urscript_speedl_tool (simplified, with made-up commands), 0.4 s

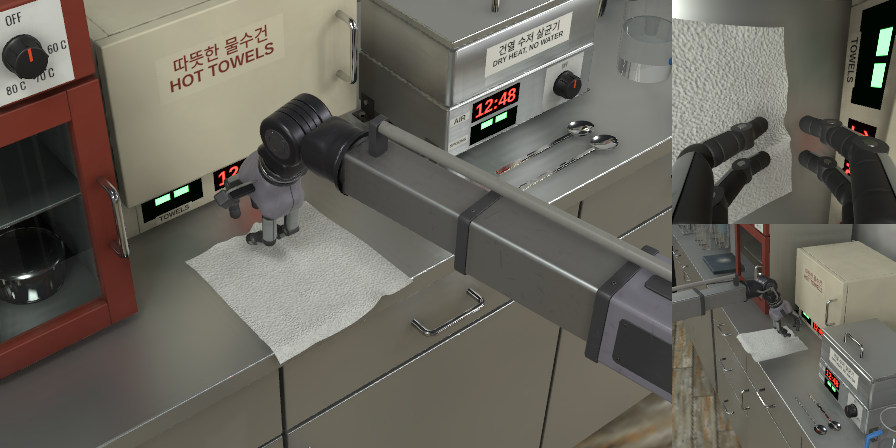R -123 1016 1218, -28 89 37, -54 -46 71, 27, tips 18 -22 147, 18 22 146, -18 22 146, -18 -22 146. Camera 1908, -1 64 76, 100 1 0

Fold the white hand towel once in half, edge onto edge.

speedl(in_tool([-0.002, 0.007, 0.055, 0.50, 0.01, -0.07]), a=5)
rq_move(199)
set_thumb([0.000, 0.000, 0.000])
set_index([0.000, 0.000, 0.000])
set_middle([0.000, 0.000, 0.000])
set_ring([0.000, 0.000, 0.000])
